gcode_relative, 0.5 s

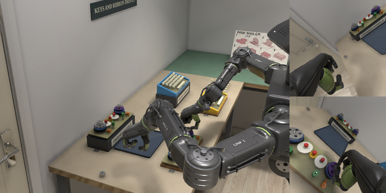R 436 -160 890, -1 0 -100, 99 14 -1, 10, tips 17 29 107, 19 64 108, 6 45 63, -10 42 56, -22 42 51. L 517 255 1000, 0 -1 -100, -100 -2 0, 11, tips 17 -28 106, 18 -66 108, 6 -43 74, -10 -40 66, -21 -39 59. Base. Camera 66 1184 1687, 37 -83 -41, -91 -41 0

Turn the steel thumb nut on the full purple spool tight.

T1 G91 G1 X-1.8 Y1.0 Z0.9 A-0.1 B-0.2 C-46.6 S0.0
T2 G91 G1 X0.0 Y1.0 Z-0.3 A0.0 B0.0 C0.0 S11.6
